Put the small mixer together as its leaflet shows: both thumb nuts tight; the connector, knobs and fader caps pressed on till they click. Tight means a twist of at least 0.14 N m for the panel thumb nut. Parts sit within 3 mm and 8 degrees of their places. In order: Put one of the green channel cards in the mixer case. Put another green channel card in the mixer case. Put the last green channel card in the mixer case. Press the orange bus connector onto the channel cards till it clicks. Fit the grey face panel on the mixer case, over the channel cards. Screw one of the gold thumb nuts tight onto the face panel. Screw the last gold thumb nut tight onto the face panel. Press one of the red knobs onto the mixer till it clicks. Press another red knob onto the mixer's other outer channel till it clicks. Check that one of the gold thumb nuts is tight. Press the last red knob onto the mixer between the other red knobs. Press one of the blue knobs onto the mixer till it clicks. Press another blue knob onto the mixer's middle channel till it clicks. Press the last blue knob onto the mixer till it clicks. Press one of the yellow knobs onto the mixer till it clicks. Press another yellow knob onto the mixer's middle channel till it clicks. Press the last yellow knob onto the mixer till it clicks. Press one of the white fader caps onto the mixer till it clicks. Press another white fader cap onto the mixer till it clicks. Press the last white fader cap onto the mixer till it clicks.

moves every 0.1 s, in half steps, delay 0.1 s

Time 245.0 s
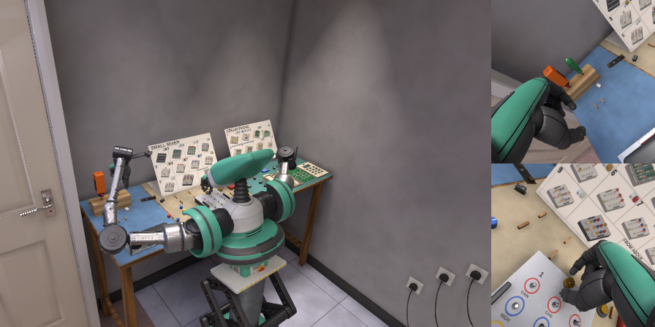C526 R465752653501600501416501555013t515527625i515567625m506543574r490540564l478540558e568683640 L384692563500600500549500413017t515476625i515430625m507457574r490460566l479461560e400697476

R500498507501420502500e511550510 Le502500499
R500500507501418502500l500499501
R502502506500412500500
R500502504500406500500
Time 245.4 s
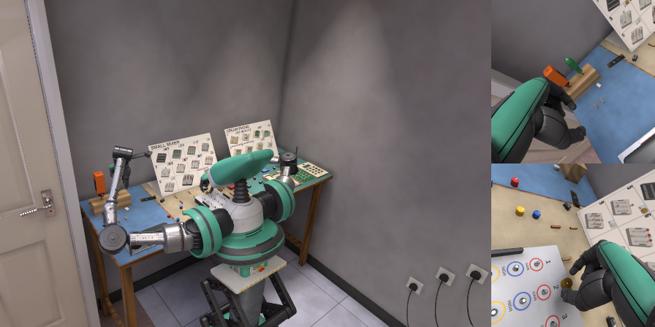C526 R465752653501600501400501499013t515527625i515567625m506543574r490540566l479539559e571692641 L383692563500600500549500413017t515476625i515430625m507457574r490460566l479461560e400697476

R500502500501398497500
R499504498501388497500e409524514
R499502498500382500500
R499502498500380500500e379510500
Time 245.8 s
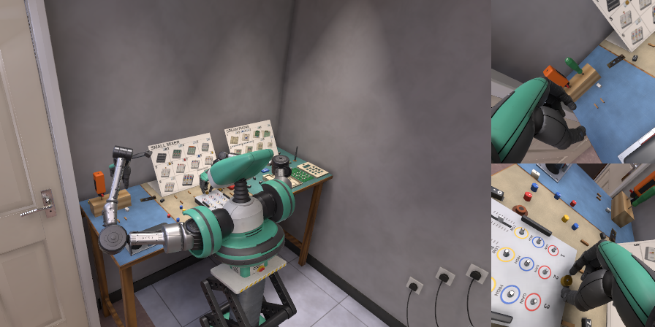C526 R465752653501600501425501434013t515527625i515567625m506543574r490540566l478539560e560698644 L384692563500600500549500413017t515476625i515430625m507457574r490460566l479461560e400697476

R501504497501382497500 L500500500
R500502496502388496500
R500502496501412497500
R499500498501440497500
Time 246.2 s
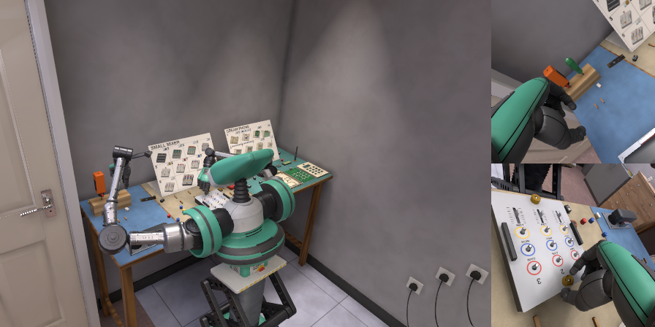C526 R465752653500600500496500400013t515527625i515567625m506543574r490540566l478539560e537700643 L383692563500600500549500413017t515476625i515430625m507457574r490460566l479461560e400697476

R503500501502468499500
R503500501
hold
hold
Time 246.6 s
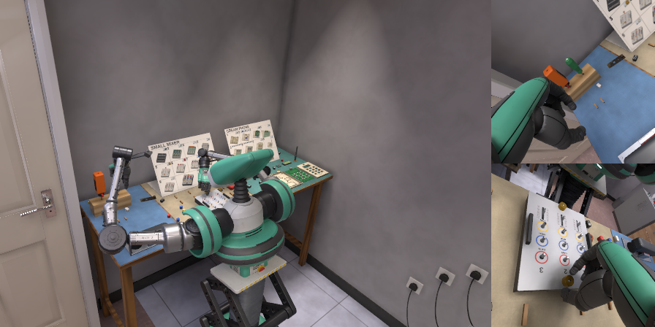C526 R465752653500600500524500403013t515527625i515567625m506543574r490540566l478539560e530701641 L383692563500600500549500413017t515476625i515430625m507457574r490460566l479461560e400697476

hold
Rt500505500i501495500
Rt500506500
Rt500506500i501495500
Rt500505500i500495500
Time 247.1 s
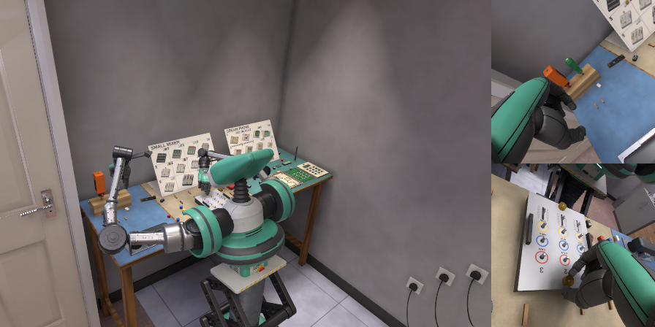C526 R465752653500600500524500403007t515531625i516563625m506543574r490540566l478539560e529701641 L383692563500600500549500413017t515476625i515430625m507457574r490460566l479461560e400697476

Rt500500499i500495500
Rt500505498i500496498r500500499l501500499
Rt501509497i501492497m500500498r500500497l501501498
Rt501514496i502490496m500500497l501500497
R500500500500506500500m500500497r500500497l501500497e501490502
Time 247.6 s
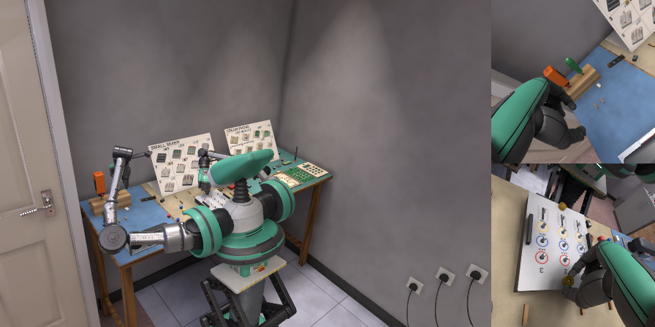C526 R465752653500600500524500403005t515532624i516561625m506543574r490540565l479539559e529701641 L383692563500600500549500413017t515476625i515430625m507457574r490460566l479461560e400697476

R500498500500520500500t501512497m500500497r500500497e513492506
R500498500500542500500i501490497m500500497r500500497l500500497
R501498502500572500500i501489497m500500497r500500497
R501496502498598501500e598496520
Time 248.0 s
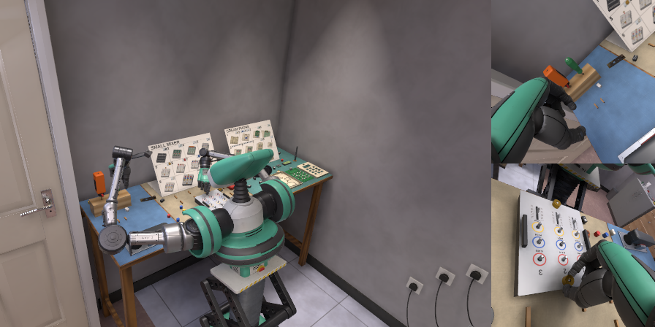C526 R465752653500600500510500401004t515533624i516561625m506544570r490540561l479539555e533700642 L383692563500600500549500413017t515476625i515430625m507457574r490460566l479461560e400697476

R499494503498612501500m500500497r500501497l500501498
R499494503498618504500e619488507
R499494503498620504500m500500497r500501498l500501498
R501492502498616504500e602474489
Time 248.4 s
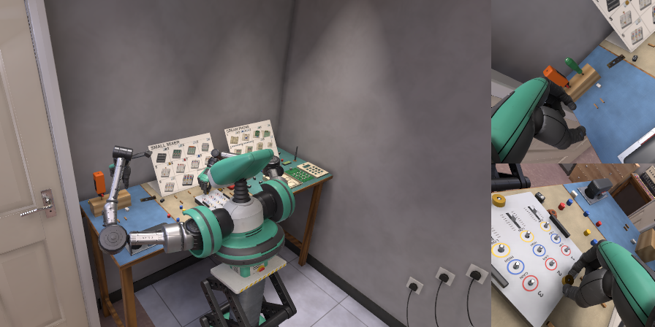C526 R465753653501600500433501426004t515534624i516561626m506544566r490541558l479540553e559698644 L383692563500600500549500413017t515476625i515430625m507457574r490460566l479461560e400697476

R500492500498606504500m500501498r499501498l500501499e578468485
R497492499499596503500e554458484
R496492498499590503500e535460487
R498492497498586504500e522458486
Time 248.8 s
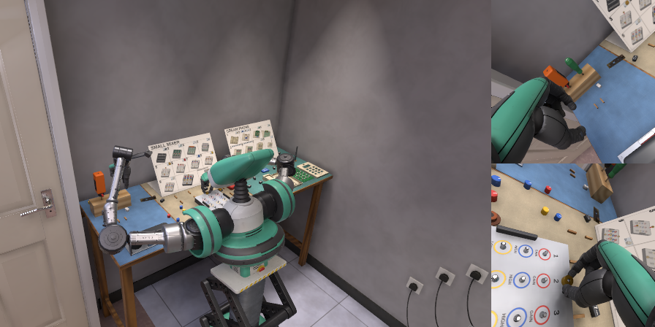C526 R465753653502600500402502481004t515533625i516561625m507544564r490542556l478541551e569693642 L384692563500600500549500413017t515476625i515430625m507457574r490460566l479461560e400697476

R500494496497582502500e510478493
R500494496497586499500e495502503
R499494498499592498500
R499496498500600500500
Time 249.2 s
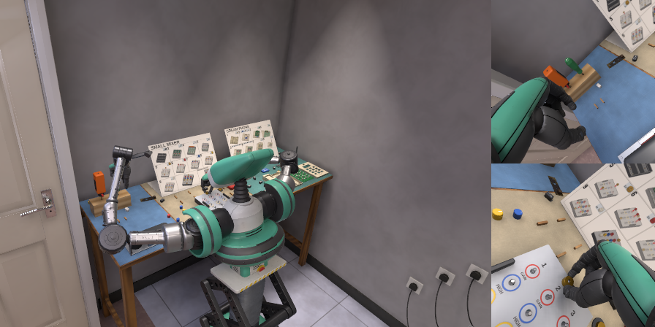C526 R466753653501600499408501540005t513533625i516561625m507545564r490542556l478541551e572689641 L383692563500600500549500413017t515476625i515430625m507457574r490460566l479461560e400697476

R498496497499608498500
R498498497499618498500e402476506
R499498498498622497500t504512496m500501499r500501500l500501500
R499498498498622497500e382482495
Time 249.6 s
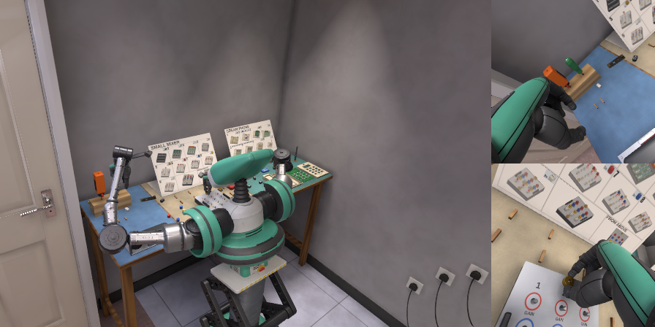C526 R466753653500600499459501591004t513533625i516561625m507545564r490542556l478541551e560687642 L384692563500600500549500413017t515476625i515430625m507457574r490460566l479461560e400697476

R499500498498622497500
R499500498498622497500e389504484
R499502498497622495500t505513496e397502476
R501502497497620495500e402484466
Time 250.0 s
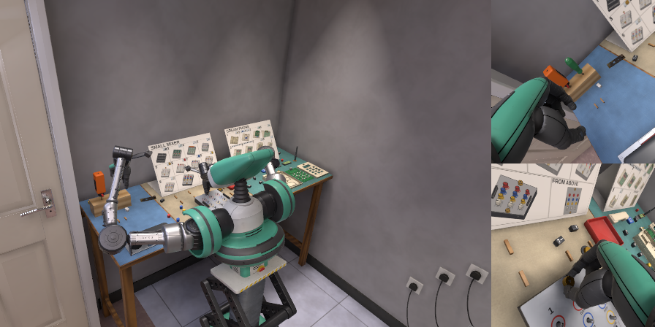C526 R466752654499600500540500592005t513533624i516560625m507546563r490543556l478542551e539685641 L383692563500600500549500413017t515476625i515430625m507457574r490460566l479461560e400697476

R499502498498616497500e417484463
R499502498496604498500t505512497i501491497e433488467
R499502498496576498500
R500502500496546498500
